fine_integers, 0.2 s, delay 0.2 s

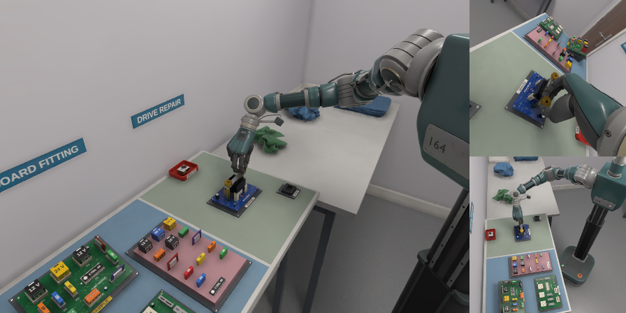R 305 -513 102, -1 -1 -100, 71 70 -1, 18, tips 15 32 124, 24 65 125, 6 65 125, -10 41 58, -21 40 53. Base. Camera 542 304 681, -21 -82 -53, -97 24 1
30499,-51334,10153,-12067,-28987,190,1751,1513,3238,12378,2428,6450,12534,550,6527,12488,-969,4086,5808,-2142,4046,5268,0,0,0

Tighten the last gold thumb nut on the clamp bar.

30573,-51370,10285,-22821,-21719,201,251,1656,4705,11894,2222,5506,12245,541,5718,12197,-969,4163,5642,-2128,4094,5166,5,5,6
